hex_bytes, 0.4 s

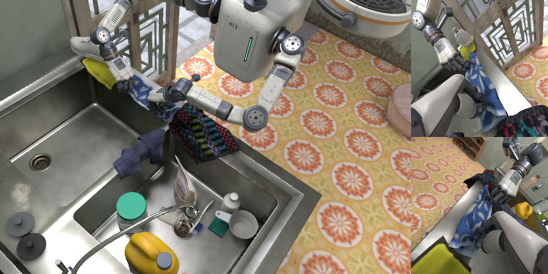R -206 981 951, -1 100 0, 79 1 -62, 0, tips 15 41 125, 23 55 126, 5 54 127, -13 48 122, -28 49 109. L -58 981 850, -1 100 0, 78 1 -62, 0, tips 15 -36 125, 21 -51 126, 4 -51 125, -13 -48 122, -28 -49 109. Camera 1232, 10 80 59, 99 -12 0

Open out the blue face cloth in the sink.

8067F6820800800800A307D35A189F80D9AA8507F59458297FA9068018039017FB7F980B821800800800A317D4A388968146348527FA6B18297F96FB7FF8036FD7FD
